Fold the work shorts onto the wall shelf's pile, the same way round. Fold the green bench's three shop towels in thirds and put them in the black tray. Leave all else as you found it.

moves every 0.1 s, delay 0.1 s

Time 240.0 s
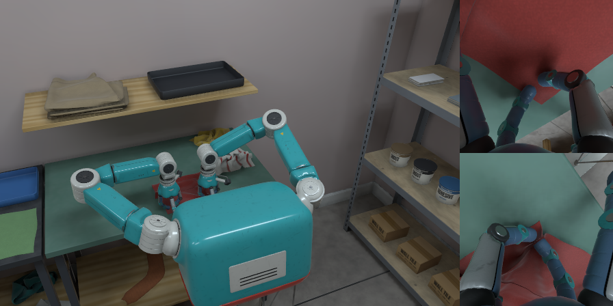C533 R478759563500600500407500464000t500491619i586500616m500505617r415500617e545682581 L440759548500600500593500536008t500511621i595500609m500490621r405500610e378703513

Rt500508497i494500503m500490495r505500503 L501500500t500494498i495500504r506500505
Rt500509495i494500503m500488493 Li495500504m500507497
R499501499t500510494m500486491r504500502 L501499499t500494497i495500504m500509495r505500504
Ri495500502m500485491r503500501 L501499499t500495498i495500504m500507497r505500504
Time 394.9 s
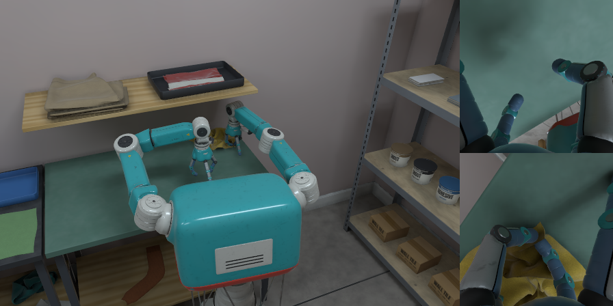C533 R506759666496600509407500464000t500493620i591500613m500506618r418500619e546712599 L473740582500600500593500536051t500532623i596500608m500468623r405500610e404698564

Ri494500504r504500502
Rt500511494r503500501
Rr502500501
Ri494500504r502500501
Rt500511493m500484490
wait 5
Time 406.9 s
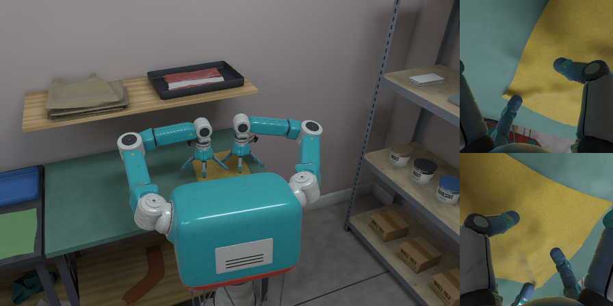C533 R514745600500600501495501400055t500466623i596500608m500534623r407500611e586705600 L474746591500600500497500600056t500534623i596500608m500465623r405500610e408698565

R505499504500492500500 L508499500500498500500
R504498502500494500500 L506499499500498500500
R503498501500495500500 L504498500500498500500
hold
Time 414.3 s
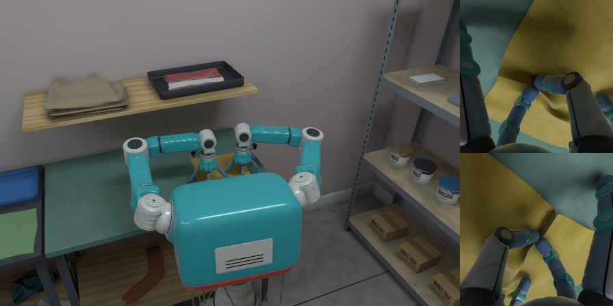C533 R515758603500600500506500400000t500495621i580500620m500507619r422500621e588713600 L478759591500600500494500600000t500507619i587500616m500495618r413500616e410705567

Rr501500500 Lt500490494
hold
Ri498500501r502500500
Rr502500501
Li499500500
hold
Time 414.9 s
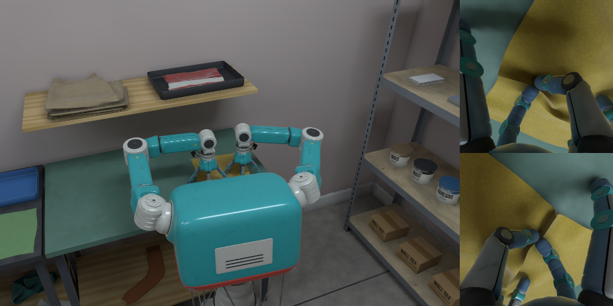C533 R515758603500600500506500400000t500495621i576500622m500507619r424500622e588713600 L478759591500600500494500600000t500507620i585500618m500495618r415500617e410705567

Lr501500500
Li497500502
Li495500503
Lr503500502
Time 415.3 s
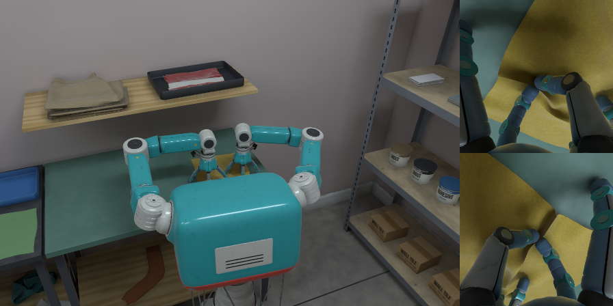C533 R515758603500600500506500400000t500495621i576500622m500507619r424500622e588713600 L478759591500600500494500600000t500507620i582500619m500495618r416500618e410705567

R500499499 L500498500i498500501r505500503
R500494499501500500500 L500492499501500500500i499500501
R500487499503500501500 L500485498503500501500i499500500r502500501
R500477498504499502500 L499477497505500502500i499500500r501500500
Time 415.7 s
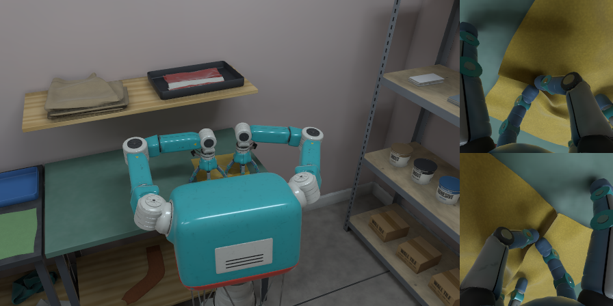C533 R515756603499600502506502400000t500494621i576500622m500507619r425500622e588712600 L477756591499600502494498600000t500507620i580500621m500495618r421500620e410703567

R499470498505499502500 L499470496506499502500i501500499r501500500
R498465497506499502500e498479498 L499465495506499502500i499500500r502500501
R497463497507500502500e499476498 L498461495506499503500i497500501r503500501
R496461496506500502500 L496460494506500503500i497500501
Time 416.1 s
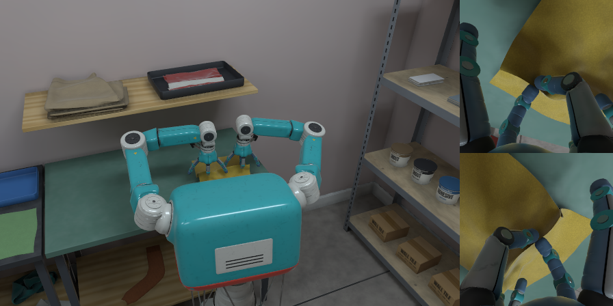C533 R514744603496599510507510401000t500494621i576500622m500507619r425500622e588706599 L477744590497599510493490599000t500507620i579500620m500495618r422500621e410696565

R495460495506499502500 L495460494506500502500i497500501
R494461494506499502500e495475495 L494461493505500502500r501500500
R494461495505500502500e497469492 L495461493505499502500
R494461495505500502500e495469491 L494460493505499502500
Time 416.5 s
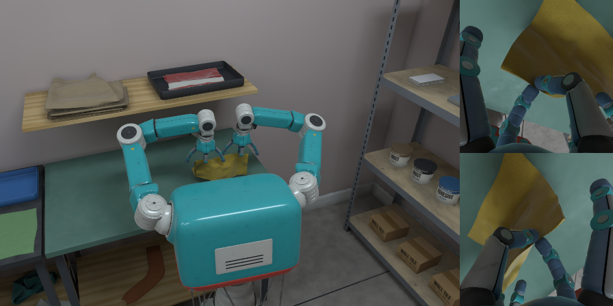C533 R512725601493598519507520402000t500494621i576500622m500507619r425500622e586692596 L474725587493598519493480598000t500507620i575500622m500495618r425500622e409683560

R493460494505499502500e494474491 L494460493505500502500e499470484
R494460494505499502500e495472489 L494461494505500502500e500467480
R494462494506500502500e496472487 L495462494506499502500e501468479
R494464495506500502500e495477489 L495464494505499502500e501471479
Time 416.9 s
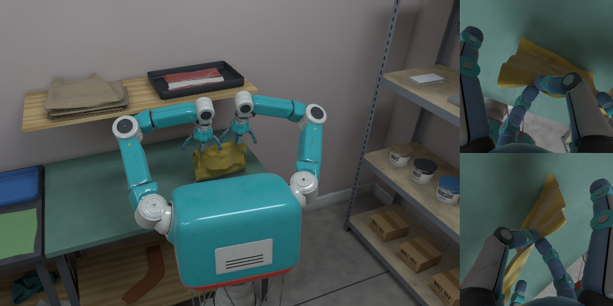C533 R509710599490596526507527404000t500494621i576500622m500507619r425500622e584682593 L472711586490596526493474596000t500507620i575500622m500495618r425500622e409674555

R495468495504499502500e494483492 L496467494504500502500
R497475497503499502500e497484491 L497475495503500502500
R498482498503500501500e500484490 L498482497503500501500e501489490
R499490498e500490493 L499490498e500492492
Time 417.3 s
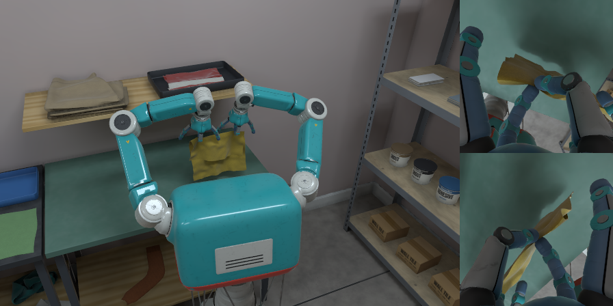C533 R507698598488594532507533406000t500494621i576500622m500507619r425500622e582672588 L470698584488594532493467594000t500507620i575500622m500495618r425500622e409663546

hold
hold
hold
hold
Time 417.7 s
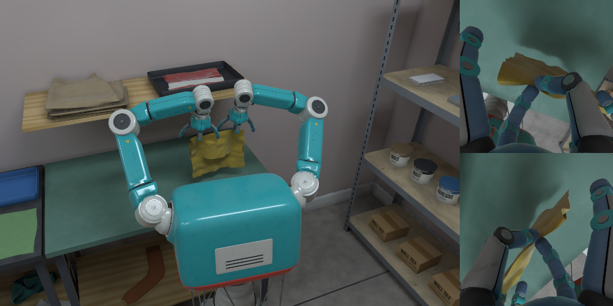C533 R507697598488594532507533406000t500494621i576500622m500507619r425500622e582671587 L470697584488594532493467594000t500507620i575500622m500495618r425500622e409662546

hold
hold
hold
R500498499
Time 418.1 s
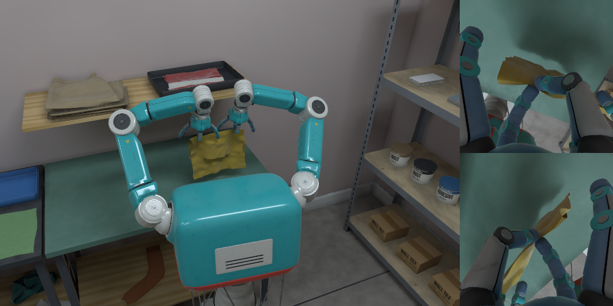C533 R507697598488594532507533406000t500494621i576500622m500507619r425500622e582671587 L470697584488594532493467594000t500507620i575500622m500495618r425500622e409662546

hold
hold
hold
hold
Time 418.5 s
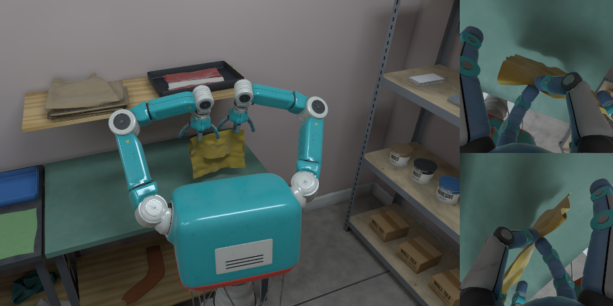C533 R507697598488594532507533406000t500494621i576500622m500507619r425500622e582671587 L470697584488594532493467594000t500507620i575500622m500495618r425500622e409662546

hold
hold
hold
hold
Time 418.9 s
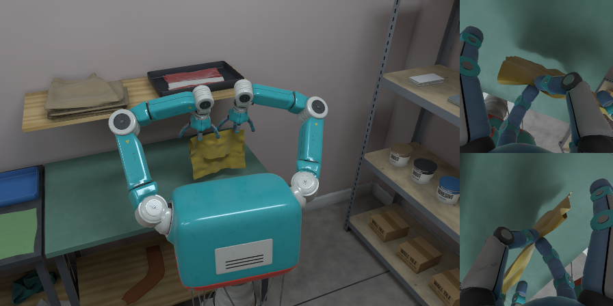C533 R507697598488594532507533406000t500494621i576500622m500507619r425500622e582671587 L470697584488594532493467594000t500507620i575500622m500495618r425500622e409662546

hold
hold
R500497499 L500497499
R500494499e499499502 L500494499e500497500
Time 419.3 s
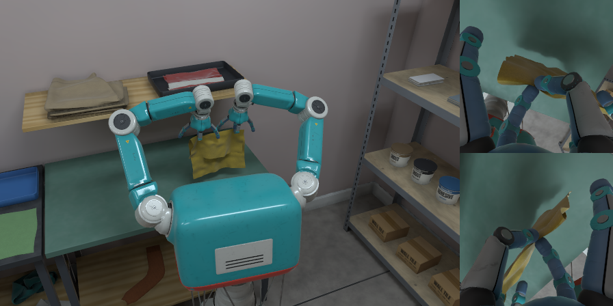C533 R507697598488594532507533406000t500494621i576500622m500507619r425500622e582671587 L470697584488594532493467594000t500507620i575500622m500495618r425500622e409662546

R500490498e498498503 L500490498e500494501
R501487498e498495503 L500487498e500491500
R501485498e498492502 L501485499e501487499
R500482499e498488501 L501481499e501484499
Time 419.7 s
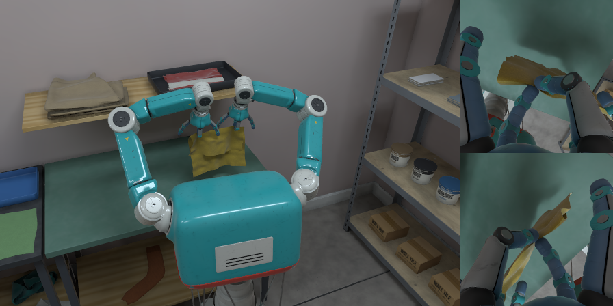C533 R507692598488594532507533406000t500494621i576500622m500507619r425500622e581668588 L470692584488594532493467594000t500507620i575500622m500495618r425500622e410658545

R500479499e498485500 L500478498e501482498
R500476499e498483499 L500476499501500500500e501481497
R500473499e497483499 L500473499e502480497
R500475499e498483499 L500476499e502480498
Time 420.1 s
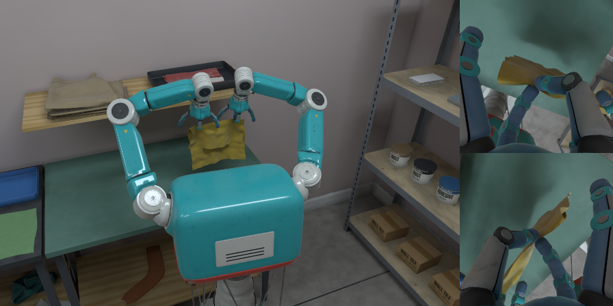C533 R507683597488594532507533406000t500494621i576500622m500507619r425500622e580663588 L470683583488594533493466594000t500507620i575500622m500495618r425500622e410652545

R501478499e499483499 L500478499e501480498
R500479499501500500500e499483499 L501479499e501481498
R500479499e499483499 L501479499e501481498
R500478499e499482499 L500479499e501481499
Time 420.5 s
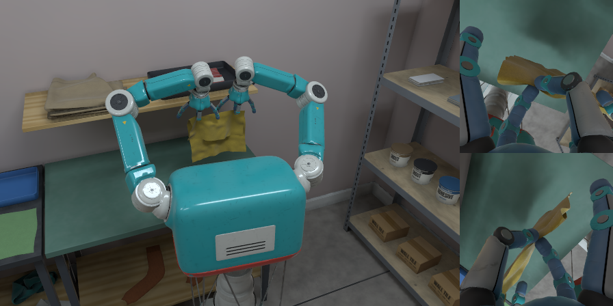C533 R507674597488594533507534406000t500494621i576500622m500507619r425500622e579655587 L470674583488594533493466594000t500507620i575500622m500495618r425500622e411643543

R500478499e499481499 L500478499e501480499
R500478499e500481499 L500477499e501479498
R501479499e500482499 L500479499e501480498
R501478499e499482499 L500479499e501481499
